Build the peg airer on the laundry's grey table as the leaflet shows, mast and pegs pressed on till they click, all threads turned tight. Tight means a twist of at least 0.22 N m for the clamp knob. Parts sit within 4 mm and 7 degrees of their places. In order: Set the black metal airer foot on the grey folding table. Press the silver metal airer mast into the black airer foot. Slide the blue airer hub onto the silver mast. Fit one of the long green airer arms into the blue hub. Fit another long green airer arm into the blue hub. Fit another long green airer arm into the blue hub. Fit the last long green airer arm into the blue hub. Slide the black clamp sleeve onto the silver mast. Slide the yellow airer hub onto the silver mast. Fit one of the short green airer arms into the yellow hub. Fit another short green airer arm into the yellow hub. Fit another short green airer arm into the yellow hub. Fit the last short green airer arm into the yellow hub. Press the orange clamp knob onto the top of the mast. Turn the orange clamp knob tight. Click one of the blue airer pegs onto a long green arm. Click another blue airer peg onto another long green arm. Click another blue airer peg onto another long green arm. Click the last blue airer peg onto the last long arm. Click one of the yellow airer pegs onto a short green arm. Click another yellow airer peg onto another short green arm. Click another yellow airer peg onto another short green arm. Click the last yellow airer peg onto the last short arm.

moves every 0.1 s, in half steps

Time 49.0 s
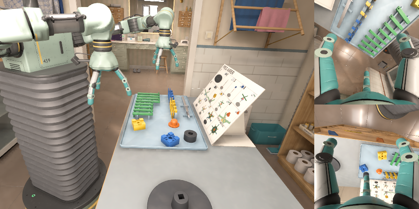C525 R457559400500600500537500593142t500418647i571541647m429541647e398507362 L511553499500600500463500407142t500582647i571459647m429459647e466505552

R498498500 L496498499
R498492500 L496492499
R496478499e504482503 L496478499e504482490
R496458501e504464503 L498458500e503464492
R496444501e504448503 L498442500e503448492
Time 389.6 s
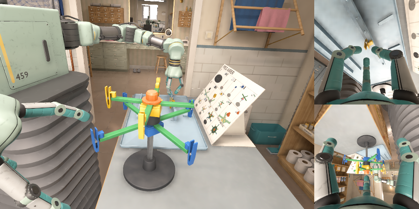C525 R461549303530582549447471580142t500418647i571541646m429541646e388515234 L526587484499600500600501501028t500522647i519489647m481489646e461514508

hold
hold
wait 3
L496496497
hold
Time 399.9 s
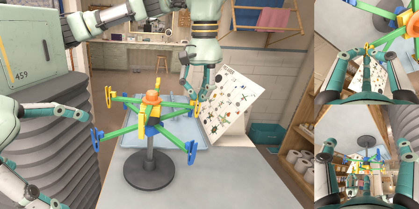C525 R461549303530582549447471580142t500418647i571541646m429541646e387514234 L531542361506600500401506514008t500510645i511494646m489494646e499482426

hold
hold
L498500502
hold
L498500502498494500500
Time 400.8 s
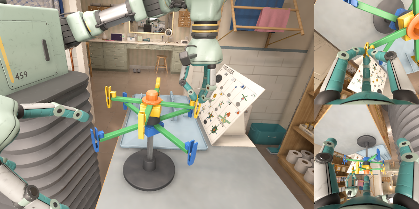C525 R461549303530582549447471580142t500418647i571541646m429541646e387515234 L531543361507600500401507512011t500511645i512493647m488492646e499482426

Lt500504500i502499500m497499500
Lt500505500i503498499m497499499
Lt500510501i506496500m494497500
L497500504t500511502m494497500
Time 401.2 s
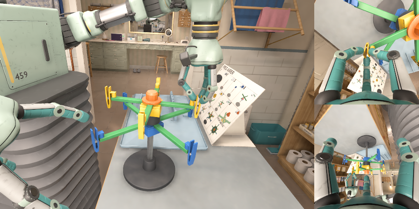C525 R461549303530581549447471580142t500418647i571541646m429541646e387515234 L531543360507600500401507512017t500514644i515492646m484491646e499482426

Lt500512503m496498501
Lt500511503
Lt500510503
Lt500509503m501500500
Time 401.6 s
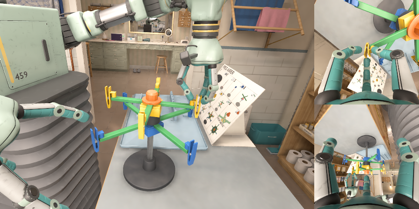C525 R461549303530581549447471580142t500418647i571541646m429541646e387515234 L531542360506600500401506512030t500524646i519489646m480489647e499482426

hold
Lt500502501
Lt500497500
Lt500494499
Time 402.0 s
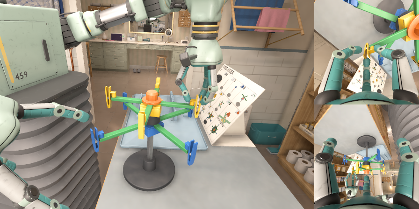C525 R461549303530582549447471580142t500418647i571541646m429541646e387515234 L531543361506600500401506512032t500528648i519489646m481489646e499482426

L497494504t500493499
L495476503t500494498
L497454504t500494498
L497436504500502502500t500497499
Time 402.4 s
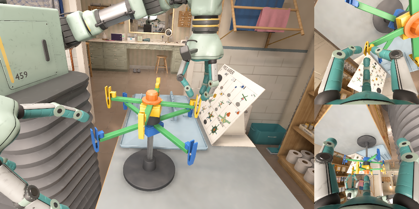C525 R461549303530582549447471580142t500418647i571541646m429541646e387515234 L531538361506600500401506512027t500521646i519489646m481489646e498480426

L499434506501502506500t500500501
L501458506501504508500t500501500
L501490506501504508500t500501500
L501506506t500501500
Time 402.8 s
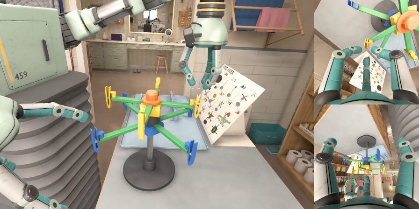C525 R461549303530581549447471580142t500418647i571541646m429541646e387514234 L531532361502600500401502514027t500521646i519489646m481489646e497476424

hold
L499500504500500502500
hold
hold
